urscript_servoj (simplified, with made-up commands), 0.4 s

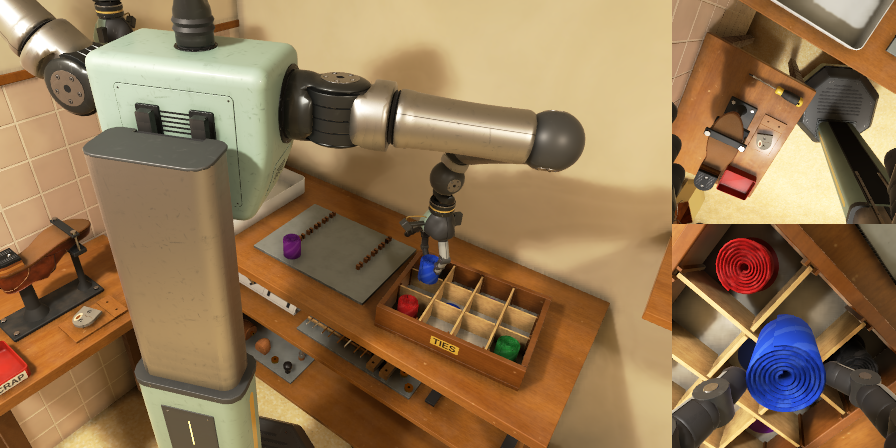R joints 86 92 -117 123 -64 -16 89, 293 -445 166, -1 0 -100, 87 49 -1, 46, tips 0 -32 146, 23 104 128, 0 32 147, -23 104 128. L joints -1 129 16 128 -73 38 -130, 372 372 507, 0 0 -100, 0 -100 0, 126, tips 0 76 145, 23 -74 147, 0 -74 147, -23 -74 147. Torso joints 926. Base. Camera -703 -396 951, 80 16 -58, 22 -97 4
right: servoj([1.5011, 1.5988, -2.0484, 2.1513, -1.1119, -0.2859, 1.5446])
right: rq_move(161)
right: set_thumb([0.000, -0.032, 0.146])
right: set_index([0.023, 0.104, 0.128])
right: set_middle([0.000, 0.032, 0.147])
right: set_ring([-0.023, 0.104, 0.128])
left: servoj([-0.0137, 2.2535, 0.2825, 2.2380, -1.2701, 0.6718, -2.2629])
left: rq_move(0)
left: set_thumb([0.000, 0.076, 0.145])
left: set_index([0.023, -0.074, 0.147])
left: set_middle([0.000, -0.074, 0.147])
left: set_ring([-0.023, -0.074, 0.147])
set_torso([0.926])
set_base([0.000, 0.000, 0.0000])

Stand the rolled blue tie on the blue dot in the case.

right: servoj([1.4541, 1.6763, -2.0374, 1.9844, -1.0392, -0.2260, 1.3542])
right: rq_move(191)
right: set_thumb([0.000, -0.024, 0.144])
right: set_middle([0.000, 0.018, 0.144])
left: servoj([-0.0159, 2.2543, 0.2823, 2.2363, -1.2695, 0.6710, -2.2640])
set_base([0.000, 0.000, -0.0001])
